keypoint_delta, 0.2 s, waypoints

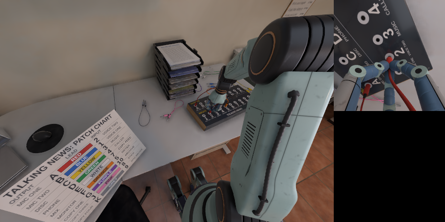R 289 554 455, 0 100 0, -58 0 -82, 3, tips 0 -9 146, 8 4 146, -9 5 146. Base. Camera 1394, 0 79 62, 100 0 0

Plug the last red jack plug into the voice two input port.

R500514500497500496502500504t500505498i492496496m506497497 B500500500
